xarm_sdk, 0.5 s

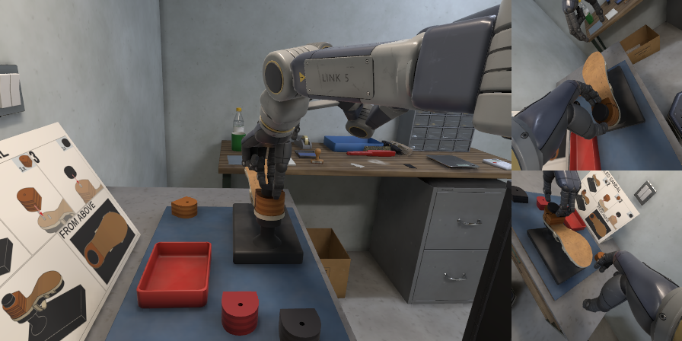R 407 -287 1080, 0 0 -100, 88 48 0, 69, tips 15 5 125, 24 89 125, 6 89 125, -10 40 67, -21 39 60. L 460 -26 1038, -1 0 -100, -19 98 0, 43, tips 15 -17 125, 24 -75 126, 6 -76 125, -10 -40 66, -21 -39 59. Base. Camera 538 547 1252, -8 -95 -31, -100 7 4
right.set_servo_cartesian([406.9, -287.0, 1079.7, 179.8, -0.2, 118.5])
right.set_gripper_position(613)
right.move_thumb(15.1, 4.7, 124.8)
right.move_index(23.9, 89.1, 125.5)
right.move_middle(6.0, 88.6, 125.3)
right.move_ring(-9.7, 40.1, 66.5)
right.move_little(-21.4, 39.2, 59.9)
left.set_servo_cartesian([460.2, -26.4, 1038.0, 179.8, -0.3, -168.8])
left.set_gripper_position(385)
left.move_thumb(14.8, -17.3, 124.6)
left.move_index(24.0, -75.5, 125.5)
left.move_middle(6.2, -76.1, 125.2)
left.move_ring(-9.6, -40.3, 65.8)
left.move_little(-21.4, -39.3, 59.4)
base.move(0.0, 0.0, 0.0)

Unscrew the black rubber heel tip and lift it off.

right.set_servo_cartesian([407.3, -287.3, 1079.2, 179.8, -0.2, 118.5])
right.set_gripper_position(611)
right.move_thumb(15.2, 4.4, 124.9)
right.move_index(23.8, 89.2, 125.4)
right.move_middle(6.0, 88.1, 125.3)
right.move_ring(-9.7, 40.2, 66.8)
right.move_little(-21.1, 39.2, 60.2)
left.set_servo_cartesian([460.9, -27.5, 1036.8, 179.8, 0.2, -226.8])
left.move_thumb(14.4, -17.3, 124.6)
left.move_index(24.0, -75.1, 125.5)
left.move_middle(6.2, -75.9, 125.1)
left.move_ring(-9.6, -40.4, 65.9)
left.move_little(-20.7, -38.6, 59.7)
base.move(-0.1, -0.1, 0.0)
